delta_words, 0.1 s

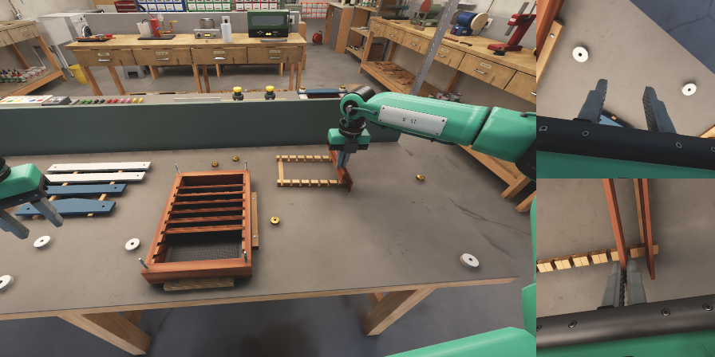R 236 451 563, 1 100 1, 100 -1 0, 5. L -445 359 259, 1 100 0, -87 1 -49, 45. Base. Head -10 42. Camera 542, 0 67 74, 100 0 0

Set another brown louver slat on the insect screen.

R left 24 up 34 near 24 tipaway 2 ccw 7 tipright 3 close 5 L right 0 tipaway 0 B500500500
